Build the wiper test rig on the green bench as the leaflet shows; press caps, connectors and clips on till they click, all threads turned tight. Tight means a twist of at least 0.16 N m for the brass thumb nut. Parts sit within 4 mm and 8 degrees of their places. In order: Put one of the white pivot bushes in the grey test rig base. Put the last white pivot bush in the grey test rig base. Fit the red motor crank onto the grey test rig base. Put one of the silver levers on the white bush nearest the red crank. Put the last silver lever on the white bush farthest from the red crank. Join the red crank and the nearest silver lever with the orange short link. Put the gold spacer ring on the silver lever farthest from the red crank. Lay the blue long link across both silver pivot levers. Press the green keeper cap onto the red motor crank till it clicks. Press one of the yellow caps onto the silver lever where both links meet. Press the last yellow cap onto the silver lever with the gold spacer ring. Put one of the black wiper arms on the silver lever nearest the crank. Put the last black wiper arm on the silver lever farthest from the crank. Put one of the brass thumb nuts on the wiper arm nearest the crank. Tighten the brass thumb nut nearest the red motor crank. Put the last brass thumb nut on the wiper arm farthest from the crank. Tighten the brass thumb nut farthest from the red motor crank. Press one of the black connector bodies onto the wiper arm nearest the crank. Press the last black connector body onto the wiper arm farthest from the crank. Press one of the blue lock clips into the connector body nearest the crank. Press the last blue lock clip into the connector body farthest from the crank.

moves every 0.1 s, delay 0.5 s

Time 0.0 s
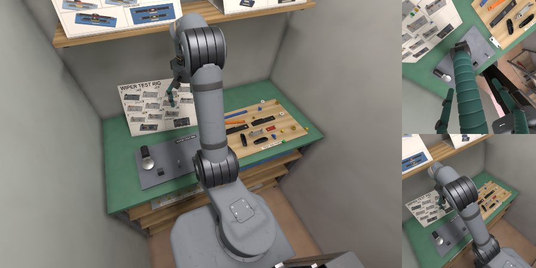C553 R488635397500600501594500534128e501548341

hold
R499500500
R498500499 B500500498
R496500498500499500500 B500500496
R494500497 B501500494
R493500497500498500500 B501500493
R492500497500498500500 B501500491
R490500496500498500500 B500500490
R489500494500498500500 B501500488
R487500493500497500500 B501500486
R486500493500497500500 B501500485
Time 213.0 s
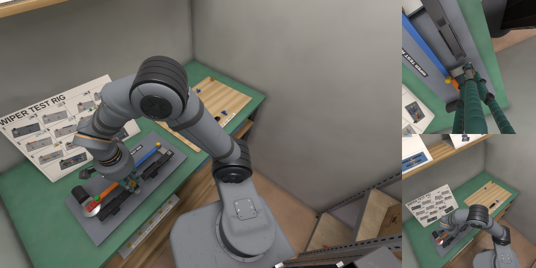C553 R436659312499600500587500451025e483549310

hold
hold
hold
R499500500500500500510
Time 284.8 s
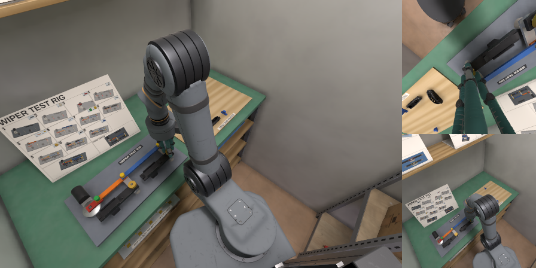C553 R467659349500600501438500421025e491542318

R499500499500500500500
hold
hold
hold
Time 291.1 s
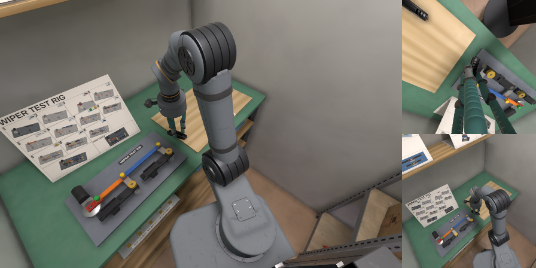C553 R472650363499600501569501427032e501541323

R468494458499479500500
R468494458499480500500
R467494458499480500500
R467494457499479500500
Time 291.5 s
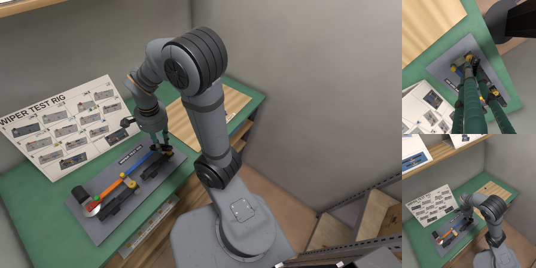C553 R459647346500600501586501449032e497540316

R467494458500479500500
R468494458500480500500
R468496458499480501500
R471503462499480501500
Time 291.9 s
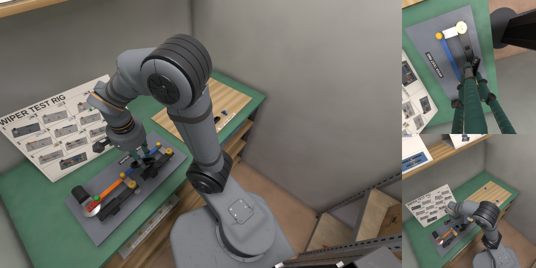C553 R442644325500600501598500482032e488540306

R476511469500483500500
R484521480500490500500
R491528490
R497524497
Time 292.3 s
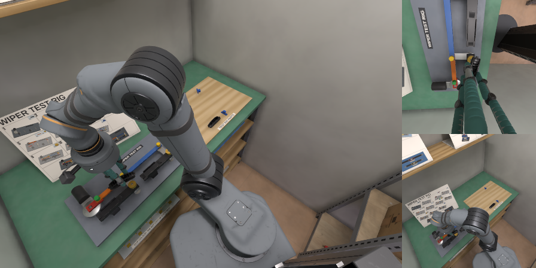C553 R428642307500600501599500514032e478541298

R500515500
R501507501
hold
hold
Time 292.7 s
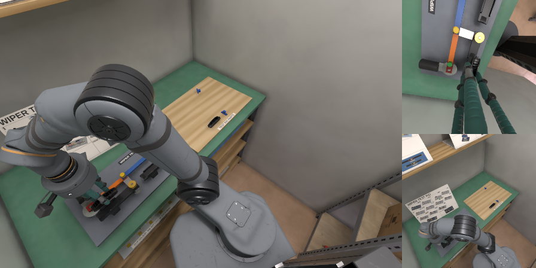C553 R419648295501600502594499534032e468545294

hold
hold
hold
hold
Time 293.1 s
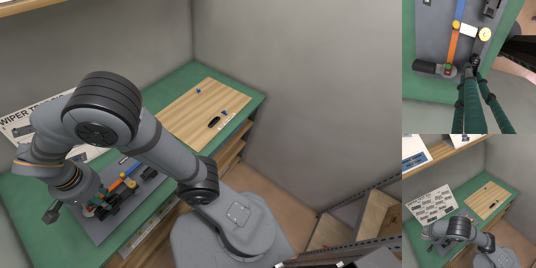C553 R418654294500600501594500534032e466546294

R500504499499499501500
R501508499
R501509500499500500500
R501508500
R500505500
hold
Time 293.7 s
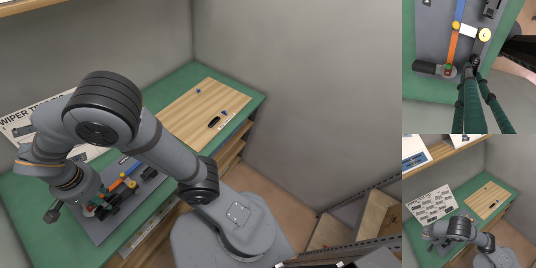C553 R418654294500600501594500534032e466546294

hold
R500503500
R500507500
R500510500
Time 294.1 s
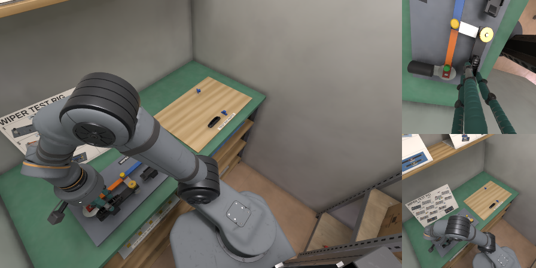C553 R419658294499600500594501534032e465547294

R500513500
hold
hold
R500507500
R500501500
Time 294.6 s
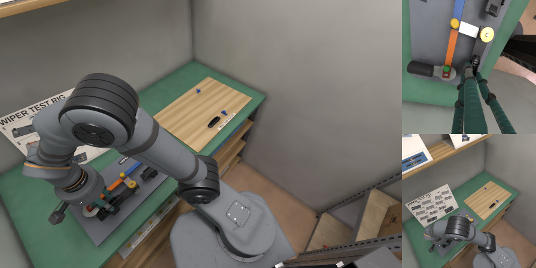C553 R418659294499600500594501534032e464547294

R500496500
R500492500
R500493500
R500497500
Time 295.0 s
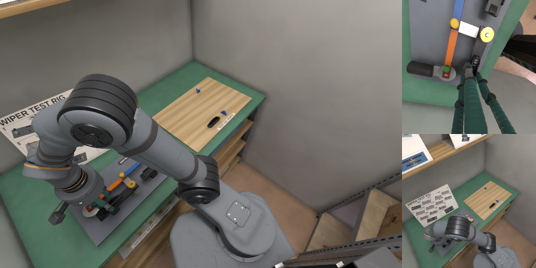C553 R418659294499600500594501534032e463548294

hold
hold
hold
R500503500
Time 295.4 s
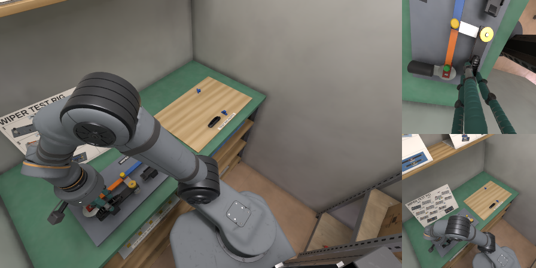C553 R419657294499600499594501534032e466546295

R500507500
hold
R500502500500500500511
hold
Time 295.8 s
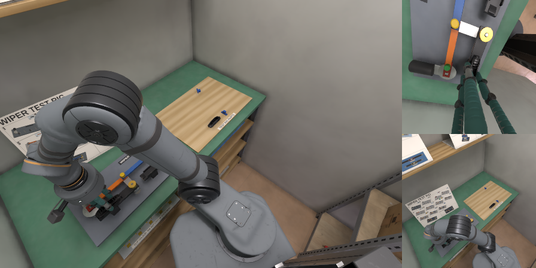C553 R419657294498600499594502534032e466546295

hold
hold
hold
hold
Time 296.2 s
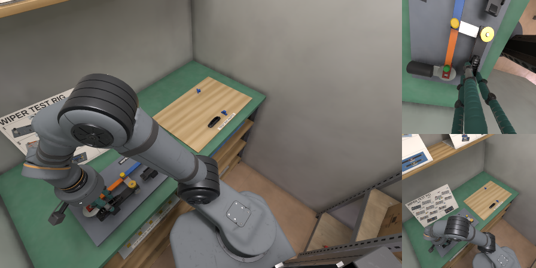C553 R419659294500600500594500534032e464547294

R500493500
R501484501
R506475506
R513471514500500500509
R522479525
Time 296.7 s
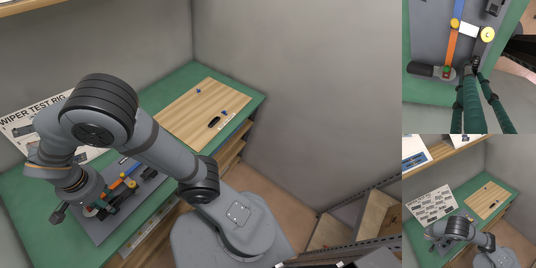C553 R419659294499600500594501534043e464547294

R530491534
R534500539
R535503540
R535504540
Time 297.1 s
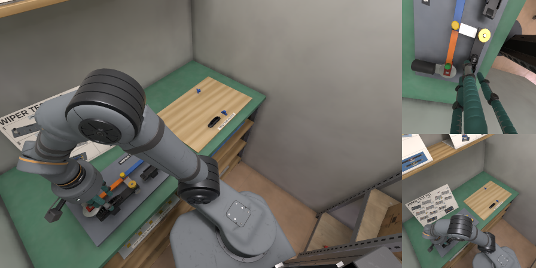C553 R421651296499600500594501534043e472544296

R535504540
R535504540
R535504540
R535504540
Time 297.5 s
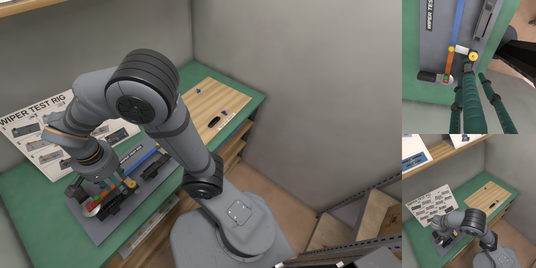C553 R432647309498600500594502534052e482541302

R535504540
R535503540
R535503540
R535503540
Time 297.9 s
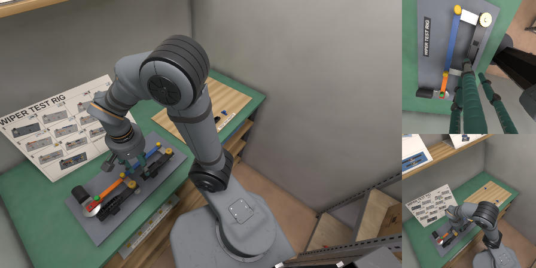C553 R449649329499600500594502534052e495540311

R535504541501501499500
R535504540
R535503540
R536503540
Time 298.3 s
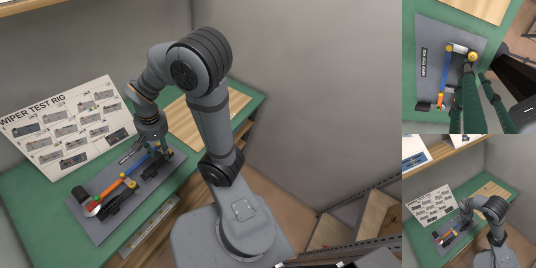C553 R465650346499600500594501534052e503540319

R536504541
R536504541
R536503540
R536503540
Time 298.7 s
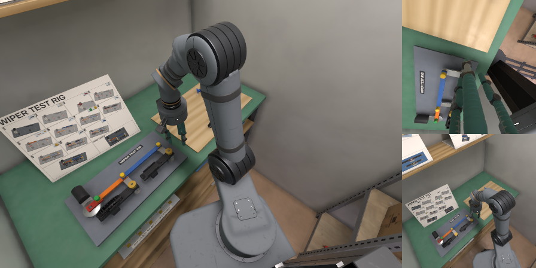C553 R480652364499600500594501533052e510542329

R536504540
R535505540
R533508537
R525516528
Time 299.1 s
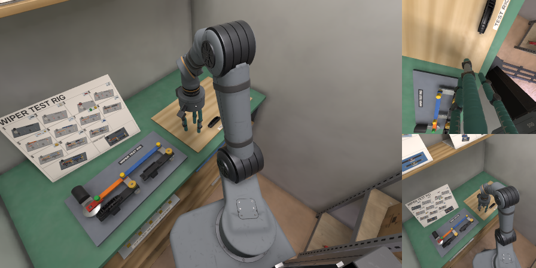C553 R496654382500600500594501533052e517546340

R515523518
R506521508
R501514502
R499507500
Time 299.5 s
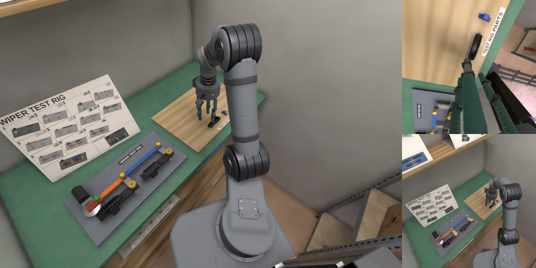C553 R510655397500600500594500533052e522550349

hold
hold
hold
hold
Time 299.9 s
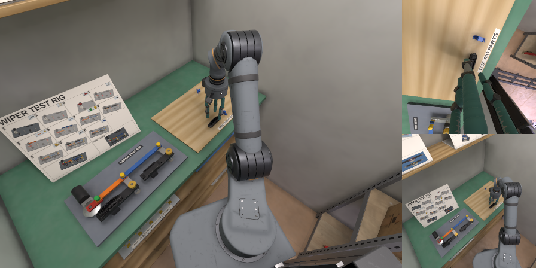C553 R518664406500600500594500533052e526557358

hold
hold
R500507499
R499515498
